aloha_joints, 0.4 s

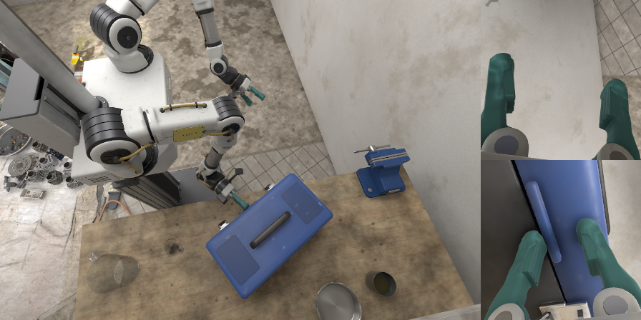R joints -12 99 -2 108 66 -100 -64, 329 -312 142, 61 -79 -1, 0 -1 100, 27. L joints 37 66 31 124 -30 -34 53, 455 92 198, 61 -46 -64, -51 38 -77, 72. Torso joints 926. Camera 315 -476 949, 4 39 -92, 98 -19 -4
[0.643, 1.147, 0.546, 2.171, -0.524, -0.597, 0.929, 1.00, -0.203, 1.733, -0.033, 1.876, 1.150, -1.737, -1.123, 0.37, 0.926]

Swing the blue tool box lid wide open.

[0.642, 1.148, 0.546, 2.170, -0.523, -0.596, 0.928, 1.00, -0.206, 1.498, -0.092, 2.146, 1.104, -1.723, -1.080, 0.28, 0.926]
